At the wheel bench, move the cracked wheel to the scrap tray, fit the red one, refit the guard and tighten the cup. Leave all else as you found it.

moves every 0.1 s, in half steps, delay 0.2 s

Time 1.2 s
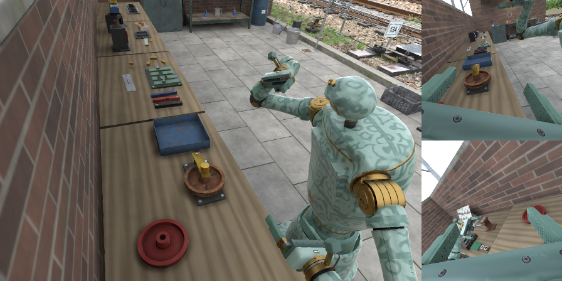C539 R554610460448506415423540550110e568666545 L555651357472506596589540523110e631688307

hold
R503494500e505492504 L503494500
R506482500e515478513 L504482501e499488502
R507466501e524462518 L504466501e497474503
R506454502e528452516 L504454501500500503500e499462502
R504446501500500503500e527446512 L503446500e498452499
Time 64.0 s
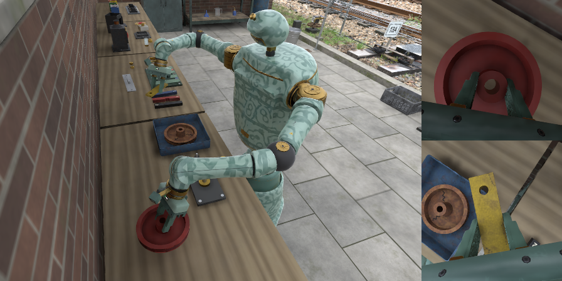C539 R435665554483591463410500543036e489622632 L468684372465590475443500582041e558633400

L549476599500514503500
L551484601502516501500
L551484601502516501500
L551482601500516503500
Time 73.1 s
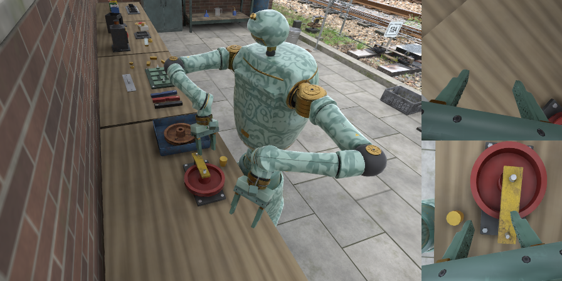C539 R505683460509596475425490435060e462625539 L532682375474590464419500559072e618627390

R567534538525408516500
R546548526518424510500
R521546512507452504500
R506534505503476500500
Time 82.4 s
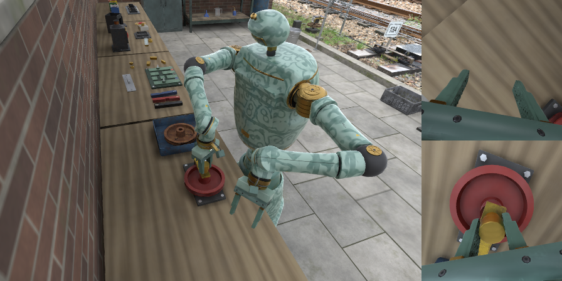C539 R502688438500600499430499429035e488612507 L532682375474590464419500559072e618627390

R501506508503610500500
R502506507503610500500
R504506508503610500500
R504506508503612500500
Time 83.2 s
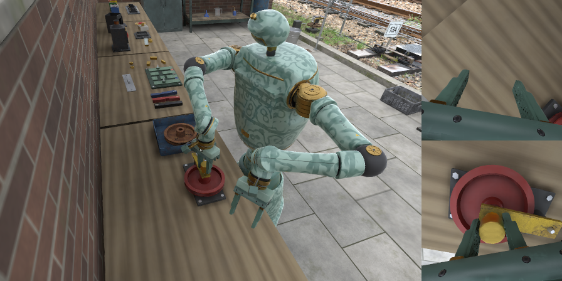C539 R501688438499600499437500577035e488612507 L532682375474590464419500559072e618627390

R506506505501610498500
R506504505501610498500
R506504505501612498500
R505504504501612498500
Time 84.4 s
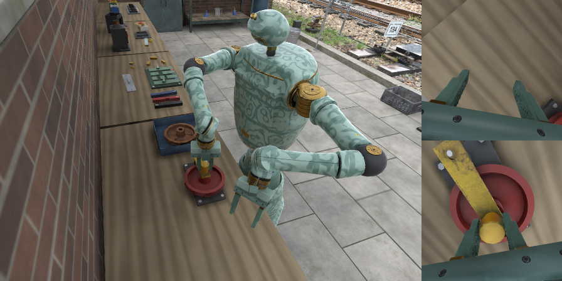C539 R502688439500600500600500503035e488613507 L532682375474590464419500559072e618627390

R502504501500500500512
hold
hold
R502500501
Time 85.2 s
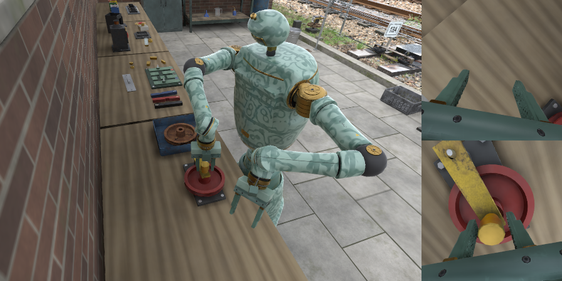C539 R502689439500600500599500512047e487613507 L532682375474590464419500559072e618627390

R502496501500394500500
R502496501500392500500
R500498500500392500500
R500498500500390500500
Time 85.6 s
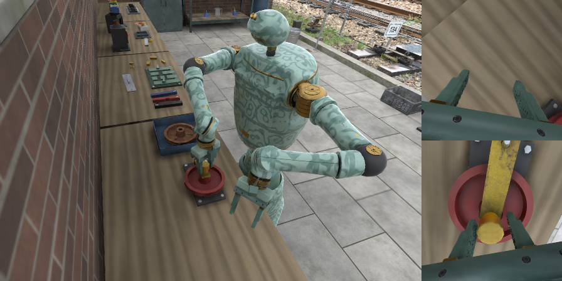C539 R502689439500600500565500576047e487613507 L532682375474590464419500559072e618627390

R502498501500390500500
R502498501500390500500
R500500500500390500500
R500500500498392499500
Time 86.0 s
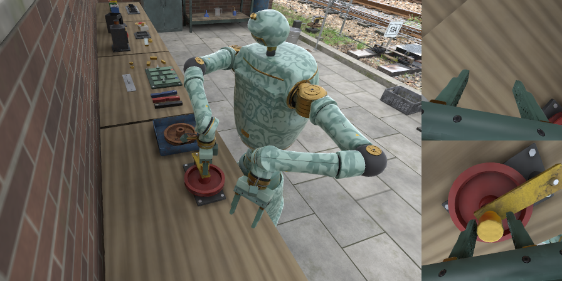C539 R502688439500600500488500599047e488612507 L532682375474590464419500559072e618627390

R502500501498392499500
R500498503500390500500
R499498502500390500500
R500498500500390500500
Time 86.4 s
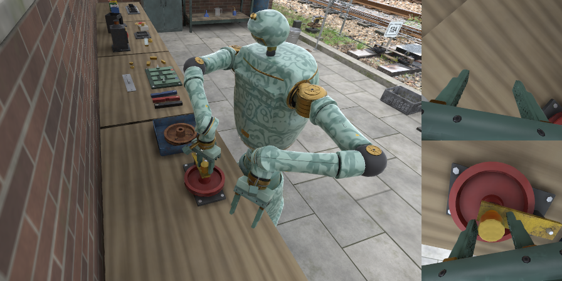C539 R502689439500600500418500558047e488612507 L532682375474590464419500559072e618627390

R500500500500392500500
R500500500500392500500
R502500501500390500500
R502498501498390499500
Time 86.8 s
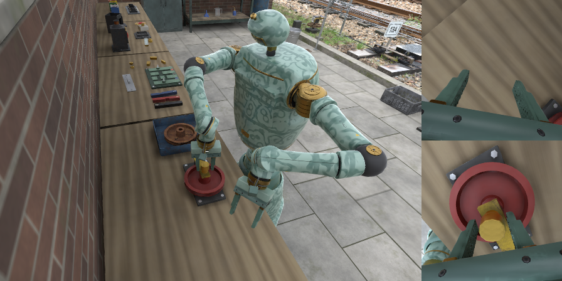C539 R502688439500600500402500478047e488612507 L532682375474590464419500559072e618627390

R500498500500392497500
R499500502500392500500
R500500503500390500500
R502498501500390500500
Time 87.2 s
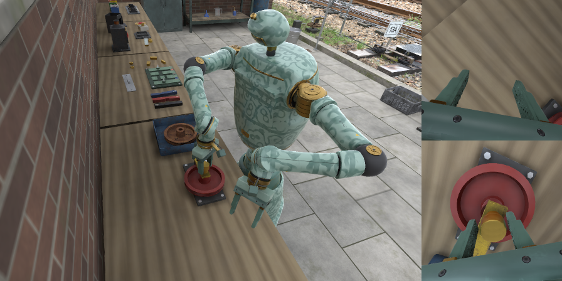C539 R502688439500600500451500413047e488612507 L532682375474590464419500559072e618627390

R500498500500392500500
R500500500500390500500
R500500500500392500500
R502500501500392500500
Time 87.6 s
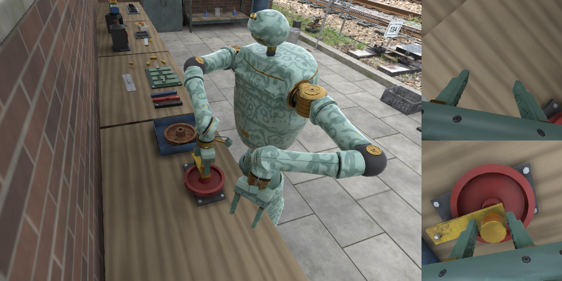C539 R502688439500600500531500405047e488612507 L532682375474590464419500559072e618627390

R502498501500398500500
R500498500500412500500
R500500500501438498500
R502500501501472498500
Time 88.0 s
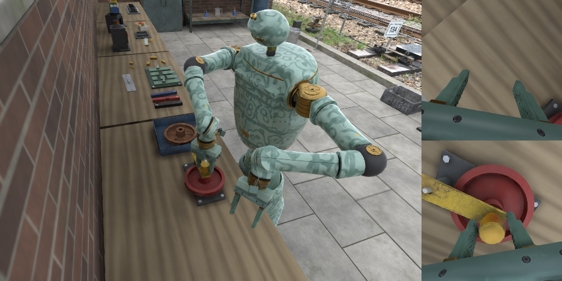C539 R502688439500600500589500455047e488612507 L532682375474590464419500559072e618627390

R502498501500494500500
hold
hold
R499500502500500500460
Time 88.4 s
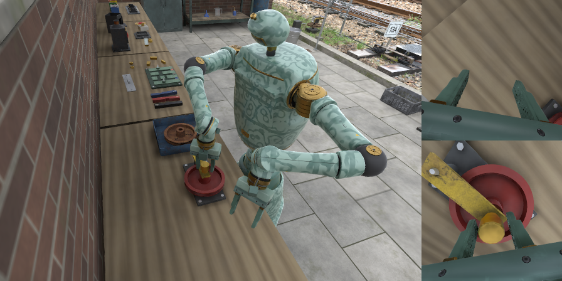C539 R502688439500600500597500474047e488612507 L532682375474590464419500559072e618627390

R499500502500500500460
R502500501500500500460
hold
R502500501500518500500
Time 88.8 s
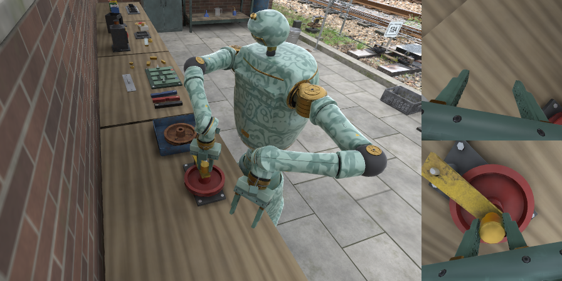C539 R502688439500600500597500474035e488612507 L532682375474590464419500559072e618627390

R502500501500548500500
R502502501500576500500
R502502501500596500500
R502504501500606500500
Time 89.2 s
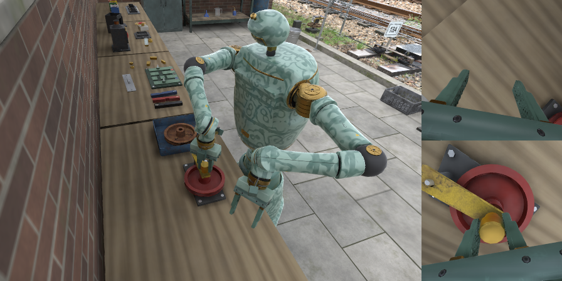C539 R502688439500600500587500451035e488612507 L532682375474590464419500559072e618627390

R500504503502610501500
R500504503502610501500
R500504503502610501500
R499504504502610501500
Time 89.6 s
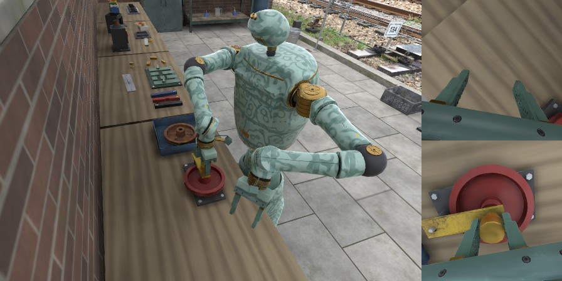C539 R502688439500600500526499403035e488612507 L532682375474590464419500559072e618627390

R499504504502608501500
R499504504502610501500
R499504507502610501500
R499504507503610500500
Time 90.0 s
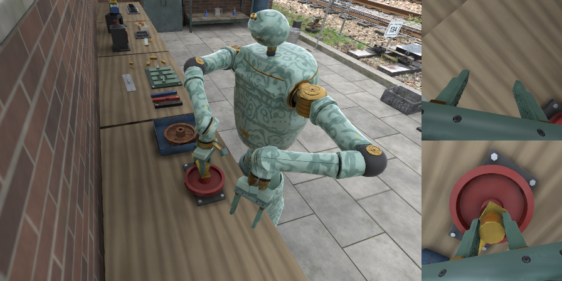C539 R502689438500600499446499416035e488612507 L532682375474590464419500559072e618627390

R501504508503610500500
R501504508503610500500
R502504507503608500500
R504504508503610500500 L500498503
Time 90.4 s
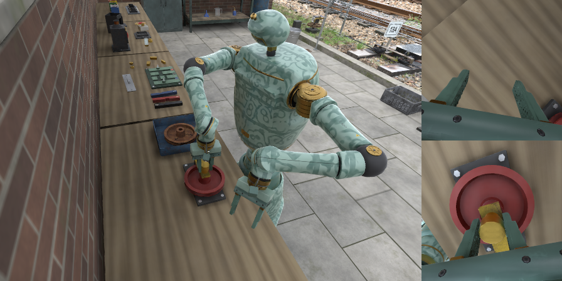C539 R502689438500600499401500484035e488612507 L532682375474590465419500559072e618627390

R504504508503610500500
R504502508503610500500
R504502508501610498500
R505502507501608498500
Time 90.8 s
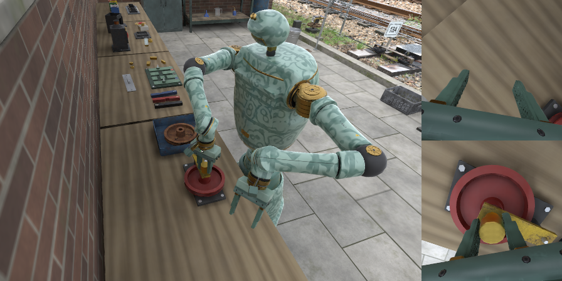C539 R501689438499600499422500562035e488612507 L532682375474590464419500559072e618627390

R505502507501608498500
R506502505501610498500
R506502505501610498500e502496501
R506502505501610498500
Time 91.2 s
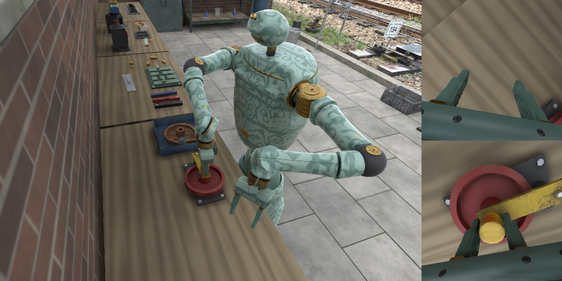C539 R501689438499600499493501600035e488613507 L532682375474590464419500559072e618627390

R506502505501610498500
R506502502500610500500
R506502502500608500500
R506502502500602500500
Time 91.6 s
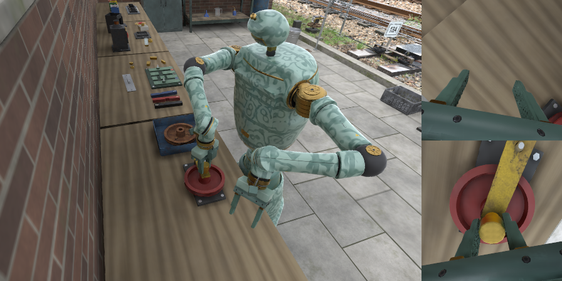C539 R501689439499600500570501571035e488612507 L532682375474590464419500559072e618627390

R504502501500588500500
R504502501500560500500
R504502501500528500500
hold
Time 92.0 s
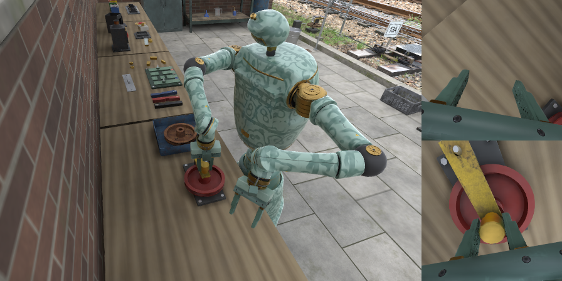C539 R502689439500600500600500509035e488612507 L532682375474590464419500559072e618627390

hold
R503502500500498500512
hold
R502500501
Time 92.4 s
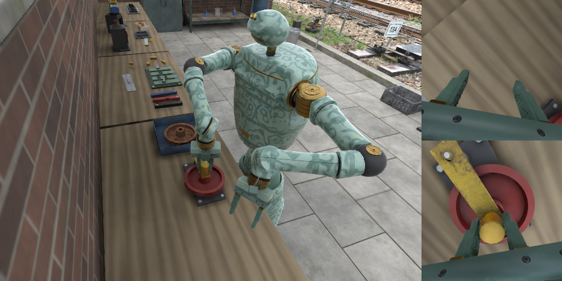C539 R502689439500600500600500501035e488612507 L532682375474590464419500559072e618627390

hold
R499498502500494500500
R500498500500468500500
R502498501500438500500
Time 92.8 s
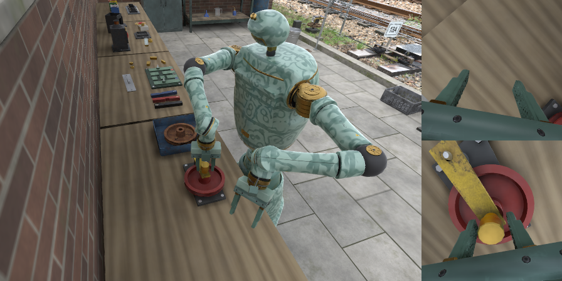C539 R502689439500600500600500503047e488613507 L532682375474590464419500559072e618627390

R502498501498414499500
R500498500498398499500
R500498500500392500500
R500500500500390500500
